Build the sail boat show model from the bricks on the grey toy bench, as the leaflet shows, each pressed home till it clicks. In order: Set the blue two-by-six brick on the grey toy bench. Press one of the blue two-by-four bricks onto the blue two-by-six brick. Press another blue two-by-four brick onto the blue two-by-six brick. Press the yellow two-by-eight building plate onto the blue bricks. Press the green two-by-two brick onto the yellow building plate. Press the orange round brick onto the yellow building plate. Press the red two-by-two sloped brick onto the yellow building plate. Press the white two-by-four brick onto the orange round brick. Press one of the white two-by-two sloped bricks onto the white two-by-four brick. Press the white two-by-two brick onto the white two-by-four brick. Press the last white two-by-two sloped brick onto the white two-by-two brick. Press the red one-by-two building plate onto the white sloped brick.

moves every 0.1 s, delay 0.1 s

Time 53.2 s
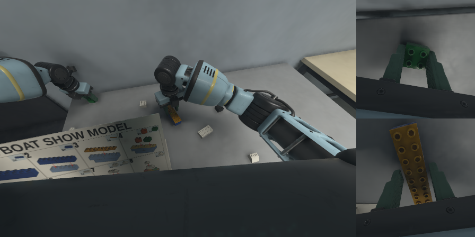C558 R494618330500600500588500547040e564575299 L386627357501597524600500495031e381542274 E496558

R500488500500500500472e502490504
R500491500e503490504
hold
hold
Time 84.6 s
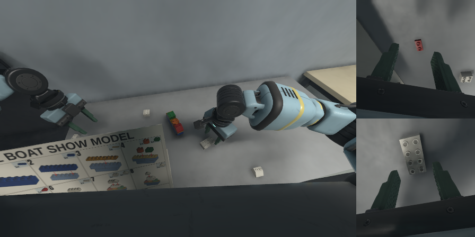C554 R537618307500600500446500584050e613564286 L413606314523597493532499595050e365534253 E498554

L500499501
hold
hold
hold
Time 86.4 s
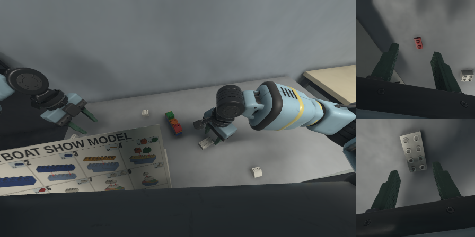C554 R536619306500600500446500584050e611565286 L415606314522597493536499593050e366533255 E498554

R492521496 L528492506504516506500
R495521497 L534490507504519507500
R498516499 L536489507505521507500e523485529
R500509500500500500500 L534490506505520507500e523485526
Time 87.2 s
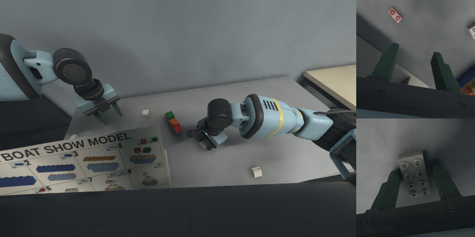C554 R533629305500600500447500585050e608570286 L439598319501600499576500565050e382523274 E498554

R500500500500500500460 L505499502501502501460
R500500500500500500460 L502500501501501500460
R500500500500500500460 L500500500500501499460
R500500500500500500467 L500500500500500500469
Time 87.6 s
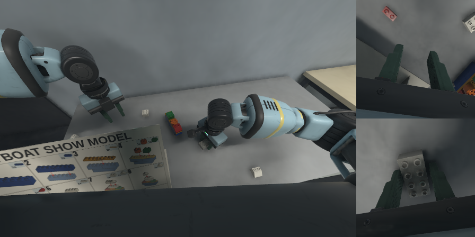C554 R533629305500600500447500585031e608570286 L442598319500600500579500562024e383523274 E498554

L500500500
L500500500500500500500
hold
hold
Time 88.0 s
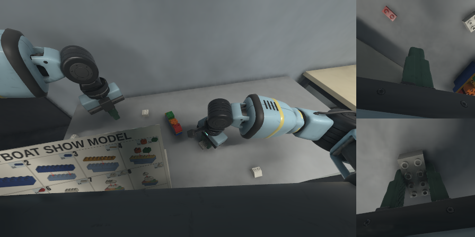C554 R533629305500600500447500585031e608570286 L441598320500600500579500562000e383523275 E498554

R500497500 L500497500e498505500
R500490501e499499496 L500489500e494513499
R500481501501500500500e498497492 L500481500501500500500e493514497
R500475501e497491492 L500475500e495510497
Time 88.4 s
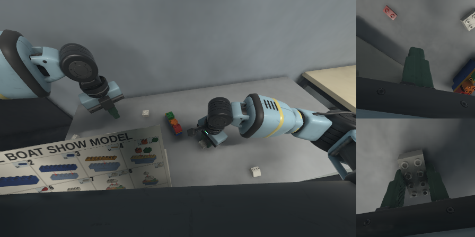C554 R533629306500600501447499585031e608573286 L442597321500600501579500562000e381531275 E498554

R500472501e497486493 L500472500e498506497
R500477501e497485493 L500478500500500500500e500501497
R500479501e497484492 L500480500e502498496
R500481500e497484491 L500481500e503498496
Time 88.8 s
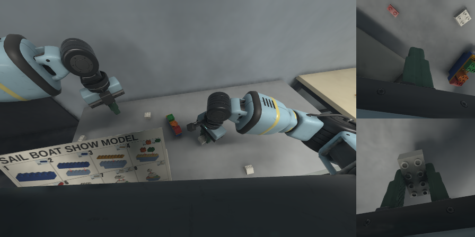C554 R533628312500600501447499585031e607577288 L441596326500600501579499562000e380542279 E498554

R500484499e497485490 L500484500e505501496
R500490498e496488488 L500491499499500500500e506505495
R500499497499500500500e496496489 L501500499498500500500e506512496
Re498502494 L501504499e504512499
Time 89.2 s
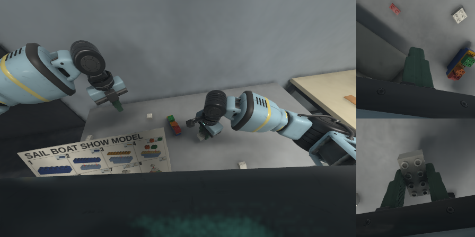C554 R532633318500600501447499585031e605581290 L441601333500600500579500562000e383554283 E498554

R501503499
hold
hold
R500499500
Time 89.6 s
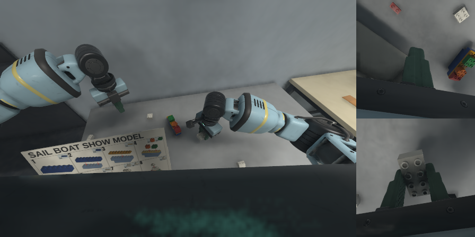C554 R533634317500600500447500585031e605582289 L441602332500600500579500562000e383556283 E498554

B501496501
B503488503
L501500501 B504480505
B505474506
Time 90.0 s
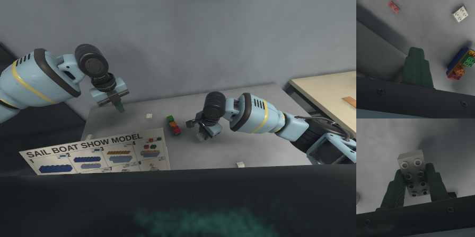C554 R533634317500600500447500585031e605582289 L441602332500600500579500562000e384555283 E498554

B506472507
B506474506
B505480505
B503488503
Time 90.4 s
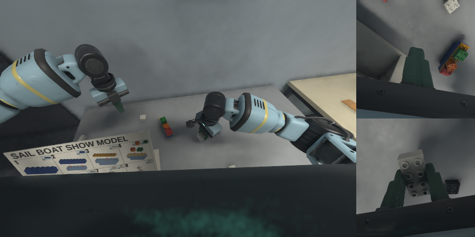C554 R532634317500600500447500585031e604582289 L441602332500600500579501562000e382555283 E498554

hold
hold
hold
hold
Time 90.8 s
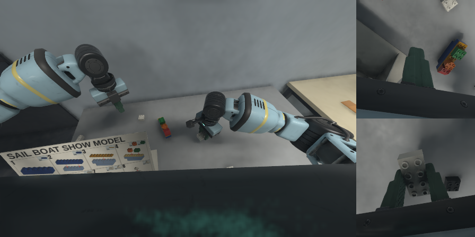C554 R533634317500600500447500585031e605582289 L441602332500600500579500562000e383555283 E498554

hold
hold
hold
hold
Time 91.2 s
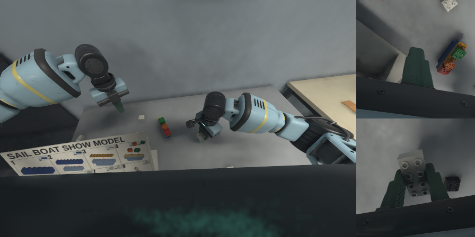C554 R533634317500600500447500585031e605582289 L441602332500600500579500562000e383555283 E498554

Le499496500
Le498486500
Le498478500
Le499474500
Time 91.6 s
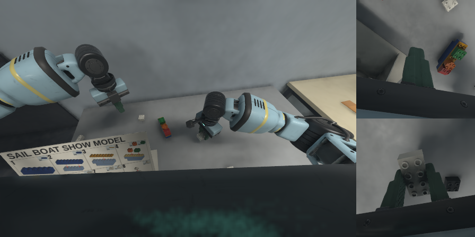C554 R533634318500600500447500585031e605582289 L441602332500600500579500562000e382550283 E498554

Le499474500
Le501475501
Le502475500
Le504473500
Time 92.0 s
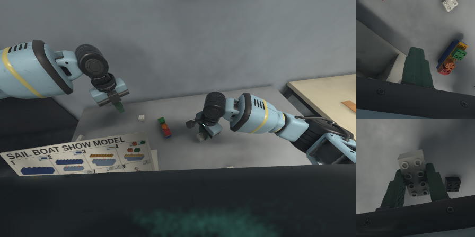C554 R533633317500600500447500585031e605582289 L441602332500600500579500562000e383539283 E498554

Le505473500
Le507474501
Le507475500
Le509474500
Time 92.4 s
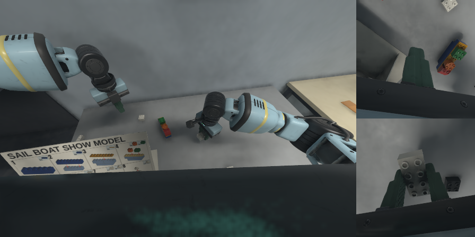C554 R533634317500600500447500585031e605582289 L441602332500600500579500562000e385527284 E498554

Le510475500
Le513475501
Le513475500
L500499501e515474500
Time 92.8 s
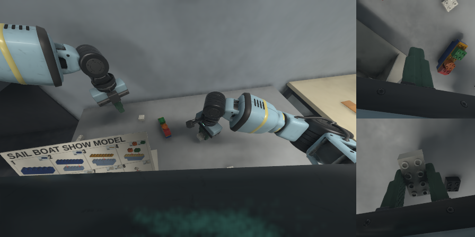C554 R533634317500600500447500585031e605582289 L441602332500600499579500562000e389519284 E498554

Re500498500 Le517475500
L499499501e517478500
L499501500500500501500e510490501
Le503495499
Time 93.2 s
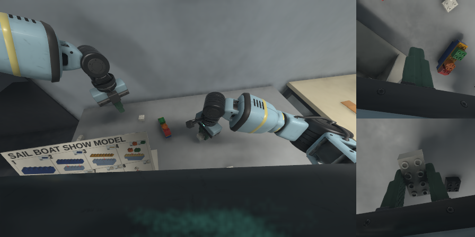C554 R532634317500600500447500585031e605582289 L441602332500600500579500562000e397508284 E498554

L500500499
hold
hold
R489500503500492500500 L492507503499498499540e492511501
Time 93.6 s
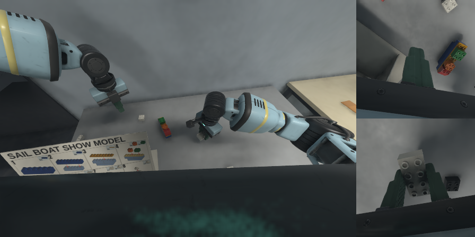C554 R533634317500600500447500585031e605582289 L441602332500600500579501562000e397507284 E498554

R477499507500484500500 L483514506498495498540e482524501
R463496511500475500500e486499510 L472522508496492496540e474536499
R454494514500468500500e458494521 L465528510496490495533e470544496
R445492516500462499500 L458533511496488495500e469552492
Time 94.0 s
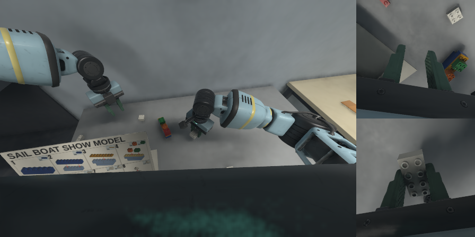C554 R518632322499600500420499561031e592580296 L430611336505600495571500570046e387522283 E498554

R441491517500457500500 L453535509495487495500e472554489
R439491518500456501500 L449533504495486494500e476544485
R440494518500457501500 L447531499496485494500e481530483
R445498516500460501500 L446528493497484494500e483521482
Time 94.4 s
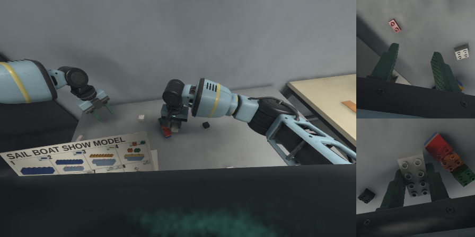C554 R492629330500600499400500499031e565574304 L408625338515598489555501584051e376541277 E498554

R453502514501466501500 L446523488498484495500e483516479
R467510509501475501500 L446522482499484497500e482513476
R480512506501483501500 L446519480500483499500e482509474
R491511503501491500500 L451516479500483500500
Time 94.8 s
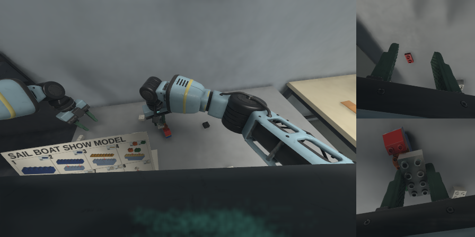C554 R476632334500600500408500460031e547571303 L384635331523597492532500595051e369547267 E498554

R497507501 L459513482500485500500
R500503501 L469510486500487500500
L479510489500489501500
L489507494500493501500
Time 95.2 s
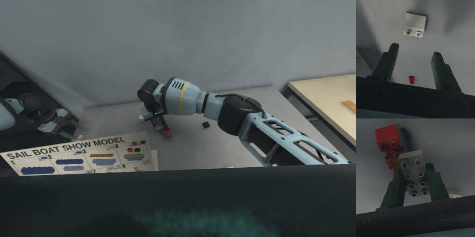C554 R476634335500600500409500458031e546572302 L371640325525597496514500599051e365549260 E498554

L496505498
hold
hold
hold
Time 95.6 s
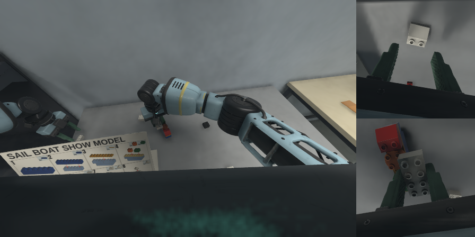C554 R476634335500600500409500458031e546572302 L369642324524597497509500600051e364550259 E498554

R507501502 L499510500
R513503505500500501500 L498520500500501500500
R515504506 L498524500
R512503504 L500521501
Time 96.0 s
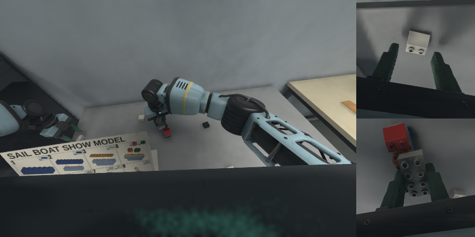C554 R479635336499600500409500458031e549572303 L368647324524597497510501599051e365552261 E498554

R508503503 L500514500
R504502502 L500507500e503500504
R502501501
hold
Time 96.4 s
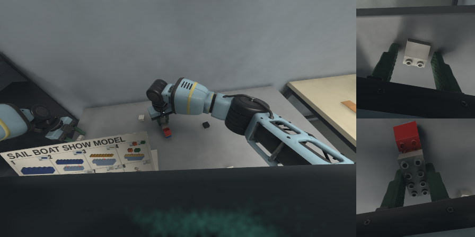C554 R482636337499600500409500458031e552573303 L368653324524597497510500599051e367555264 E498554

hold
L500501500500500500460
L500500500500500500460
L500500500500500500460
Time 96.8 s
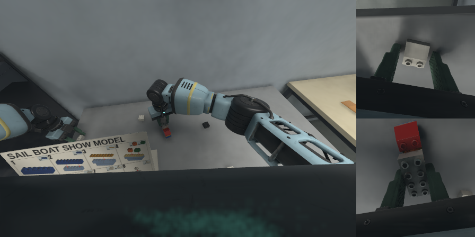C554 R482636337499600500409500458031e552573303 L368653324524597497510500599031e367555264 E498554

L500500500500500500469
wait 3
R500500499
R500502499
R500505500
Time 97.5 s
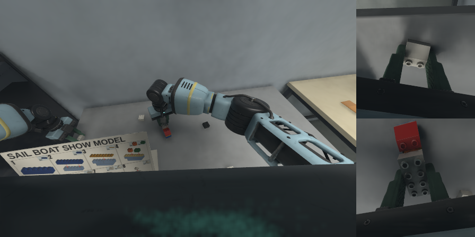C554 R482636337499600500409500458031e552573303 L368653324524597497510500599031e367555264 E498554

R500506500
R500506500
R500508500
R500509500
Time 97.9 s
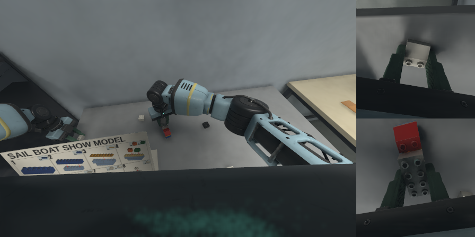C554 R482637337499600501409500458031e552574303 L368653324524597497510500599031e367555264 E498554

R500509500
hold
R500504500
R500502500
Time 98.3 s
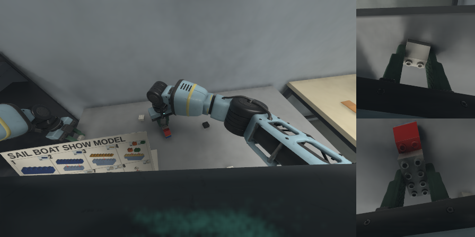C554 R482638337500600501409500458031e551574303 L368653324524597497510500599031e367555264 E498554

R500501500
hold
hold
R500501500499500500519
R500498500 L500498500
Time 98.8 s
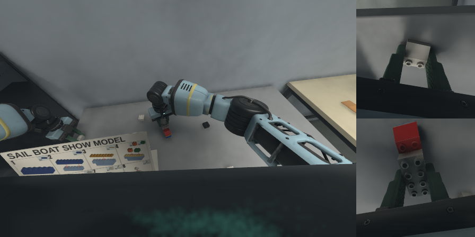C554 R482638337499600500409500458033e552574303 L368653324524597497510500599031e367555264 E498554

R500489500 L501490500
R503480499 L504479500500501500500
R514477491500502501500 L516472502500506500500
R527478482500503500500 L531469504500511500500
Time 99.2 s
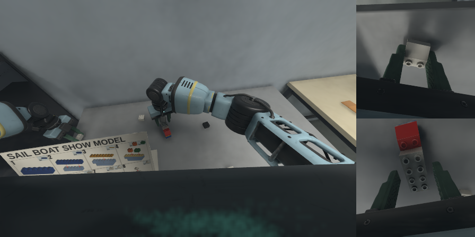C554 R484632336499600500409499458050e557572304 L370646324524597497512500599031e366551261 E498554

R539483476500504500500e548497503 L544469507500513500500
R545488471500504500500 L552471508500514500500e503491507
R549494468499504499500 L557475508499515500500e507493513
R549498467499505499500 L558479508499515499500e512492521
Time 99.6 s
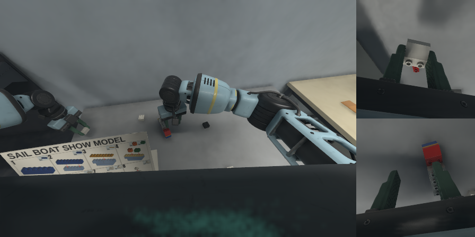C554 R501625325499600501407499463050e579571303 L390633327522597492532500595031e366546264 E498554

R549500467499505499500 L559481510500515499500
R549503468499504500500 L559484509500515500500
R549506468499505500500 L559488508500515500500
R549507467499505499500 L560489509500515499500e527493532
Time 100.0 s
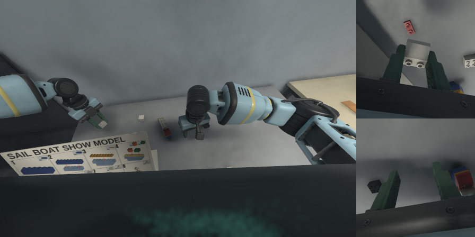C554 R522625311499600500405499470050e602573295 L416625331520597487553500585031e375543275 E498554

R549509468499504499500 L561491509500515499500
R548512468499504499500 L560492510500515500500
R548515468500505499500 L560495509500515500500
R546518469500505500500 L560497509500514500500e543500531
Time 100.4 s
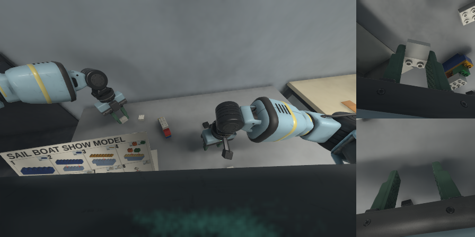C554 R543629296500600500403500477050e622573280 L442621335517597483571500570031e390542290 E498554

R540520473499504500500 L561500509500515500500e548501529
R533520478499503500500 L559502509500515500500e550505526
R524519485500503499500 L554507509500513499500e548509520
R515517490 L545511507500511499500
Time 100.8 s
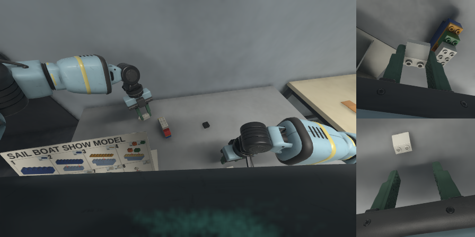C554 R559638285500600499401499483050e634571265 L468622339512597479585501552031e412544301 E498554

R507511496500501500500 L532511506501508500500
R502507498 L519514503501505500500
L509510502501503499500
L502506500500501500500
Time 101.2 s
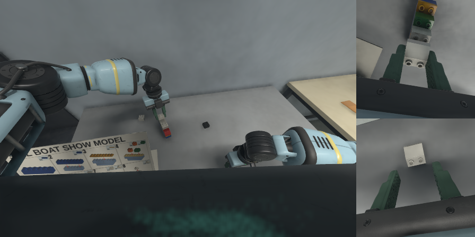C554 R562643284500600500401500484050e635571262 L481628341510597478590500543031e422549304 E498554

L500502500
L500501500
hold
hold
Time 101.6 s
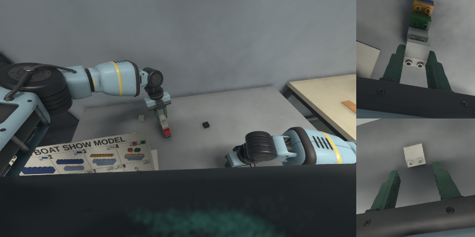C554 R562642284500600500401500484050e635571262 L481628341510597478591500542031e423549304 E498554

R500509495 L500502499
R501518490500499500500 L500503499
R501523492 L500504499
R500522498 L500503499
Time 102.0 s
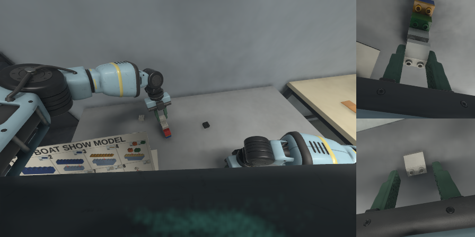C554 R562648281500600500401500483050e635573261 L481629341510597478591500542031e423550304 E498554

R500516500 L500503499
R500508500 L500502500
L500501500
hold
